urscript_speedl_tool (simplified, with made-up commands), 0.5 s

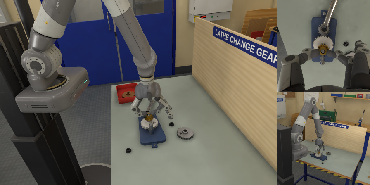R 4 538 696, 0 100 0, 99 0 11, 19, tips 0 -24 159, 30 105 172, 0 18 160, -30 95 176. Base. Camera 619, -4 51 86, 100 9 0

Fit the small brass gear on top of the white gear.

speedl(in_tool([-0.001, 0.000, 0.024, 0.00, 0.00, 0.00]), a=5)
rq_move(249)
set_thumb([0.000, 0.000, 0.000])
set_index([0.000, 0.000, 0.000])
set_middle([0.000, 0.000, 0.000])
set_ring([0.000, 0.000, 0.000])
set_base([0.000, 0.000, 0.000])
